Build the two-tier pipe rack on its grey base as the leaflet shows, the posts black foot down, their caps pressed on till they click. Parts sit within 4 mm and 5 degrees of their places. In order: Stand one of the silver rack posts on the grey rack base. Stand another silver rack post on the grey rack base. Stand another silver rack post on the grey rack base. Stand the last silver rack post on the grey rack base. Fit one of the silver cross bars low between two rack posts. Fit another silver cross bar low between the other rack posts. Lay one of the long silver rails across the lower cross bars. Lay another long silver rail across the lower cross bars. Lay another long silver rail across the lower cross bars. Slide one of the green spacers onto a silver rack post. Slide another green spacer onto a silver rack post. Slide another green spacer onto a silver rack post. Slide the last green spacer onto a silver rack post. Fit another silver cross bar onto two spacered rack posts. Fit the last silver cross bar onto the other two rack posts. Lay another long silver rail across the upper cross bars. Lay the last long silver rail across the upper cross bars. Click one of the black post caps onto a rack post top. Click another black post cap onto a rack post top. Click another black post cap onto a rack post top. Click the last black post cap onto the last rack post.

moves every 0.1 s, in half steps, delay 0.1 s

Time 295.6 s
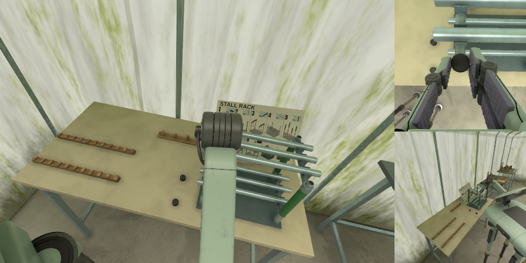C544 R526611335510589545598499480025e511616241

R501516502
R501514502
R504516502
R505518504
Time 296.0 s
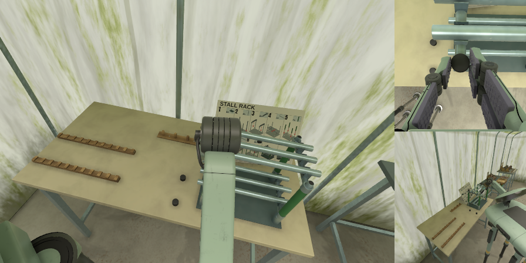C544 R526613335510588546598499480025e512618240

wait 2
R501512502
R501506502497500502512
R501504502
hold
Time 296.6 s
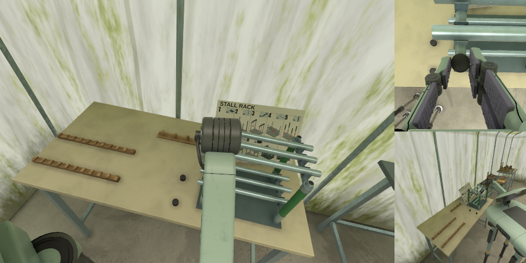C544 R526613335510588546598499480025e512618240

hold
R500496500
R500484500502500499500
R500468500502500499506
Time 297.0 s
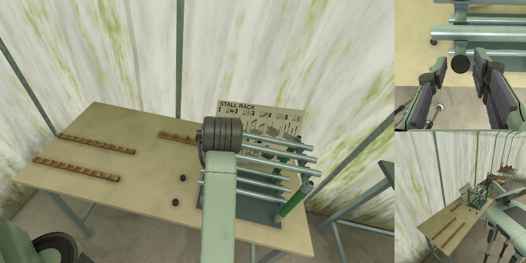C544 R526614335510589545598500480037e512618240

R497448500502500499500
R492436503502502496500
R465442513505506494500
R432458525509510491500
